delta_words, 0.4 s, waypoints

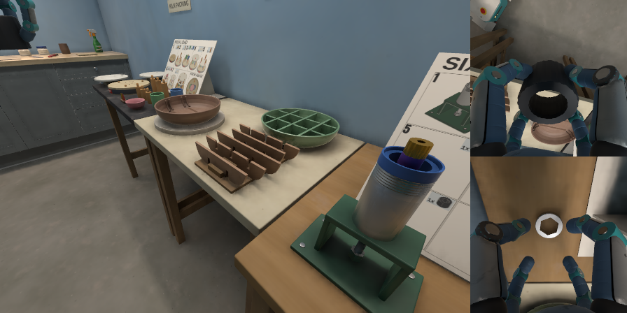R 446 227 366, -1 100 -1, -100 -1 6, 57, tips 0 -35 123, 35 0 123, 0 35 123, -35 0 123. L -356 -2 345, 0 100 -1, -97 0 -26, 51, tips 0 32 122, 32 0 122, 0 -33 122, -32 0 122. Base. Head -16 32. Camera 290, 0 53 85, 100 0 0

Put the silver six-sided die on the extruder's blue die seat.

R left 2 down 40 near 1 tipaway 0 close 14t500504499i495500499m500494499r506500499 L up 1 away 1 tipaway 0 close 14t500466483i453499467m503547465r545499469 B500500500
